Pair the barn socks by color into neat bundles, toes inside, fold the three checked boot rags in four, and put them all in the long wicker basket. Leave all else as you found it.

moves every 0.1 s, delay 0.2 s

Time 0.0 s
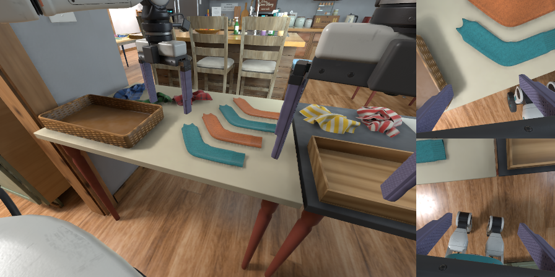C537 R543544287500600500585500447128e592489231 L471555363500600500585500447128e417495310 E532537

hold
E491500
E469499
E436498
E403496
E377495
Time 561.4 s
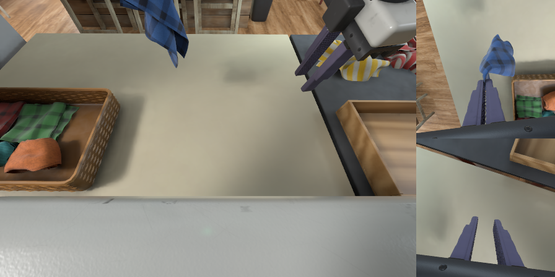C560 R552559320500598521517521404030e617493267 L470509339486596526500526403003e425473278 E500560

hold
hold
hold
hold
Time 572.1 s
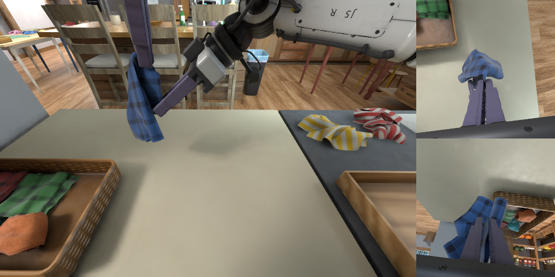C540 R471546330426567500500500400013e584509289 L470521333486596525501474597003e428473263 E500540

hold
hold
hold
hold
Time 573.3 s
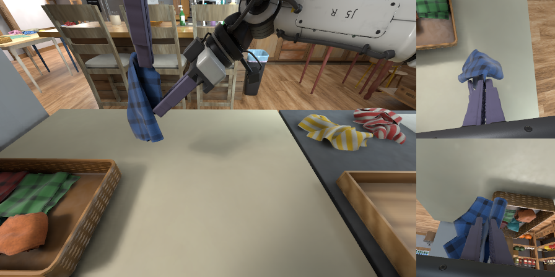C540 R471546330426567500500500400013e584508289 L470521333486596525501475597003e428473263 E500540

hold
hold
R500500499
hold
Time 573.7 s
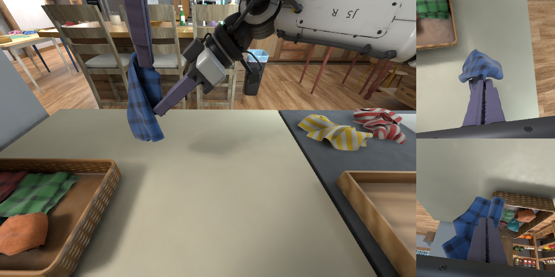C540 R471546329426567500500500400002e584508289 L470521333486596525501475597003e428473263 E500540

hold
hold
hold
hold
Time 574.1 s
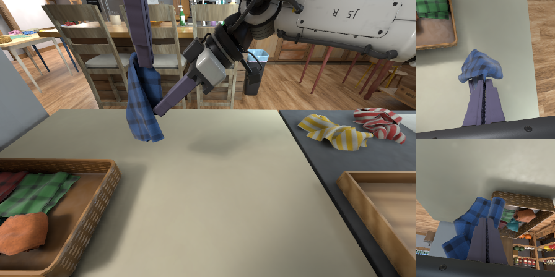C540 R471546329426567500500500400002e584508289 L470521333486596525501475597003e428473263 E500540

hold
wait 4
R506498500 L500500500500500497500
R513495500 L500500500500501494500
R518493499 L500500500499502493500
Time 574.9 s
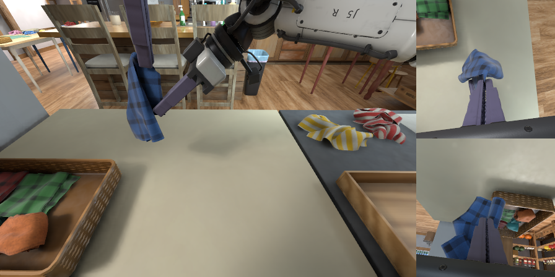C540 R472546329426567500500500400002e585508288 L470521333487596525500474597003e427473263 E500540

R521492499 L500499500499502493500
R521491499 L499499500499502493500
R520491499 L499499500499502493500
R516489499502500499500e510493492 L499500500499501493500
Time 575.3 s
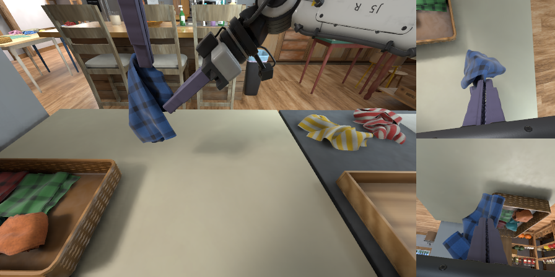C540 R480543329426567500499500400002e592508286 L470521333497597525500475597003e421474263 E500540

R513486499503500499500e507490492 L499500500499501493500
R511483499503500498500 L499499500499502493500
R510482499503500498500 L499499501499502493500
R510482499503500499500
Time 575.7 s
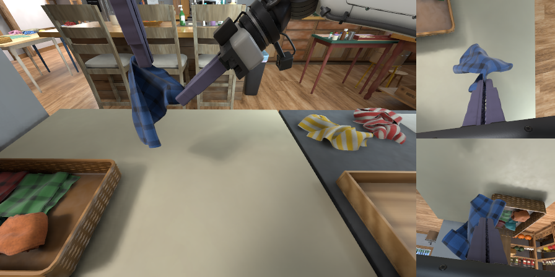C540 R486537328426568502499503400002e595505282 L470521333509597523500477597003e415477263 E500540

R509483500503500499500 L498499500500500499514
R509484500503500497500 L496498500499500497500
R508485499503500496500 L493497500498501494531
R507485499503500495500 L490497500498502492500
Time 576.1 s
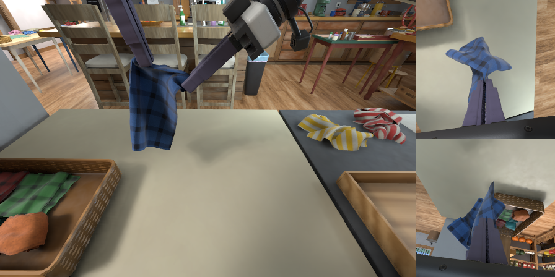C540 R490530328428569506499507400002e596501280 L470521332516596522501478598003e412478264 E500540

R508486499503501494500 L492497499498502491534
R509488499504502492500 L490500498498501490500
R511489499504502489500 L487503498497501489504
R513489499503502487500 L484504497497502489500e476514495
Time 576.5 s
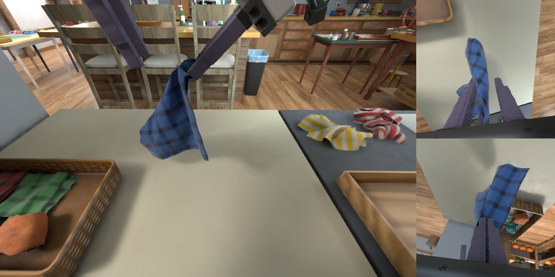C540 R494524328434575510499512401002e594496277 L467520332529594518500481598038e404483263 E500540

R515489499503503487500 L482505497497502489504e477514494
R517489498504503487500 L482505497497502489500
R517490498504503487500 L483507497497502489504
R516491499503503487500 L486508497497502489500
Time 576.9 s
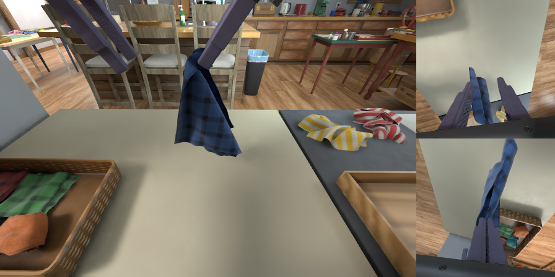C540 R500519327450585516498517402002e589487274 L459521331545588513500485599046e393490261 E500540

R516491499503502487500 L490508497497501489500
R515492498503502487500e486484490 L496512497497501490500
R513493498503503487500 L500516497498501491500e484524500
R511494499504503487500 L503520497498501491500
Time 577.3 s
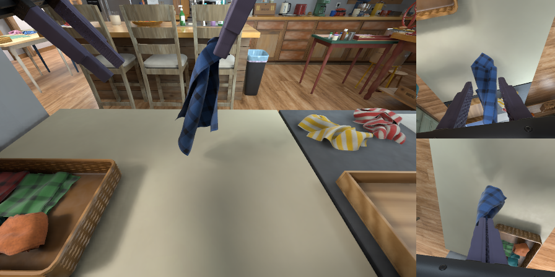C540 R507515326468592522499523403002e584481270 L454525330559580509500489599050e385498259 E500540

R508495500504502488500 L504523498498501491504
R505498500502501493500 L506525498498501491500
R502499500 L506527498498500491505
R501500500 L507527498498500491500
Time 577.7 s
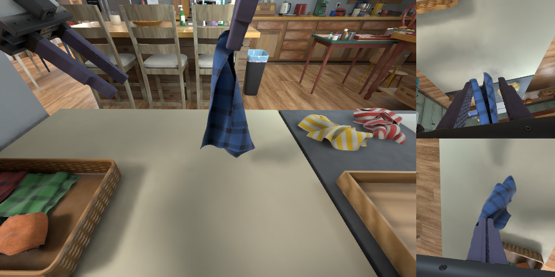C540 R511512326485595527500528404002e578477267 L456534329570572505500492600050e379508259 E500540

R500500500500500500500 L507526497498501490500
L507525498498501490500
R501501500 L507523498498500491500
L510521498498500493500e496521502
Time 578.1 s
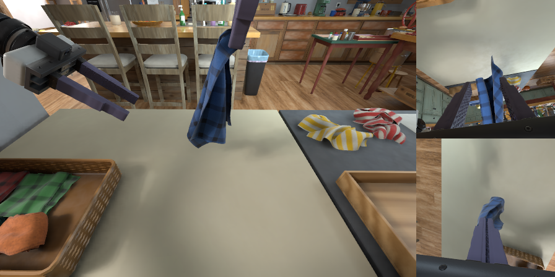C540 R512512326486595527500528404002e578477267 L459546328579561503500495600055e375518258 E500540

L513519498499500495500e498520504
L514518499499500496500e499518504
L515516499499500496500e500516504
L513514499498500495500e501516505
